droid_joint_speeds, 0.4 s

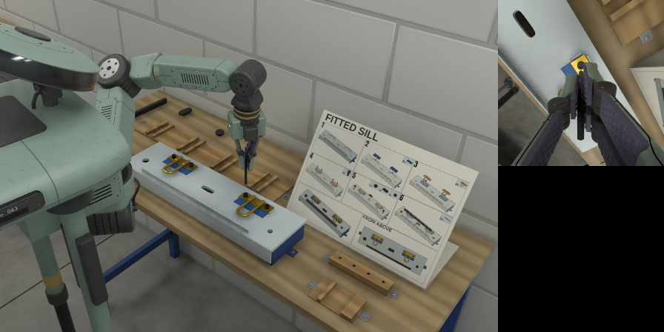R joints -57 116 65 117 59 101 -133, 591 -54 178, 3 7 -100, 90 -43 0, 5. Torso joints 618. Base. Camera -156 -898 976, 54 60 -59, 75 -67 1

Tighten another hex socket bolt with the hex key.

[-0.01, -0.04, 0.08, 0.08, 0.07, -0.08, -0.02, 1.00, 0.000, 0.000, 0.000, 0.000]
